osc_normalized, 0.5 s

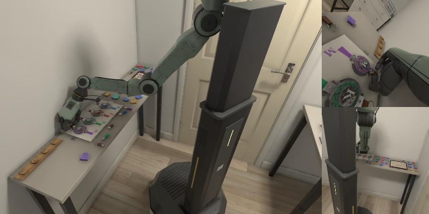R 419 585 14, 18 16 -97, -49 87 5, 11, tips 23 35 128, 24 77 131, 8 53 89, -13 48 80. Base. Camera -522 680 787, 64 -48 -60, -58 -81 3

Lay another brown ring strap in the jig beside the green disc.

[-0.223, -0.094, 0.173, -0.011, -0.009, 0.000, 0.81, 0.000, 0.000, 0.000, 0.000, 0.000, 0.000, 0.000, 0.000, 0.000, 0.000, 0.000, 0.000, 0.000, 0.000, 0.000]
